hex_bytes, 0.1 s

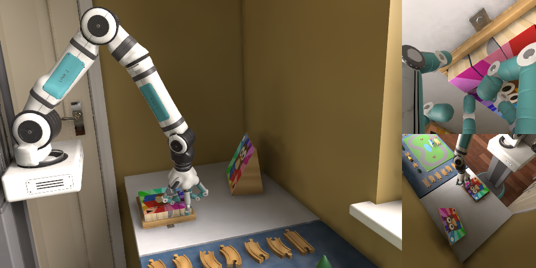R -93 572 1191, -5 97 26, -22 -26 94, 51, tips 0 -47 147, 26 -8 108, 16 22 146, -16 22 147, -25 -8 108. Base. Camera 631, -2 27 96, 100 6 0

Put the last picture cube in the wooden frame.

8008157F9800800800ADC800800800800800800800800800800800800800800800800800800
